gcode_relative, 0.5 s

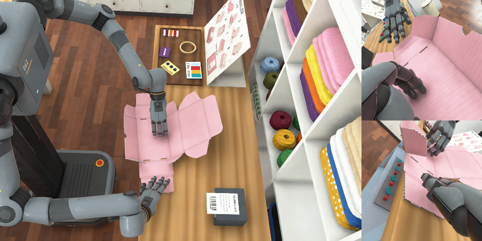R 502 -320 826, 21 7 -97, 25 96 12, 26, tips 58 103 74, 33 143 96, 6 149 106, -22 144 96. L 499 26 839, 3 1 -100, -14 99 0, 61, tips 16 -7 123, 27 -84 124, 6 -86 124, -16 -87 121. Base. Camera 552 -705 1991, 4 55 -83, 100 1 5

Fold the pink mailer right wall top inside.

T1 G91 G1 X90.5 Y4.6 Z8.6 A-5.9 B-1.1 C3.2 S26.5
T2 G91 G1 X0.0 Y0.0 Z0.0 A0.0 B0.0 C0.0 S63.6
T2 M100 (index) -0.2 -2.5 0.5
